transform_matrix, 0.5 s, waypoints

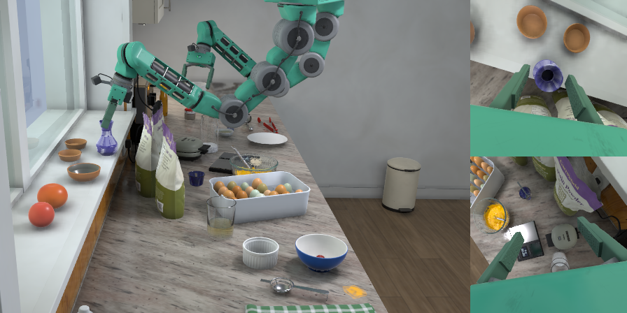R 476 -19 343, -1 50 -87, 100 5 1, 104. L 524 565 307, 33 19 -93, 50 -87 0, 67. Base. Camera -509 2079 810, 33 -89 -32, -93 -37 4
right matrix: -0.053 0.998 -0.014 0.476 0.864 0.053 0.500 -0.019 0.500 0.014 -0.866 0.343; gripper: 0.104
left matrix: 0.802 0.501 0.325 0.524 0.464 -0.866 0.189 0.565 0.376 -0.001 -0.927 0.307; gripper: 0.067
base: 0.000 0.000 0.000

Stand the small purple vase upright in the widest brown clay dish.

left matrix: 0.803 0.500 0.324 0.525 0.464 -0.866 0.188 0.565 0.375 0.000 -0.927 0.299; gripper: 0.038
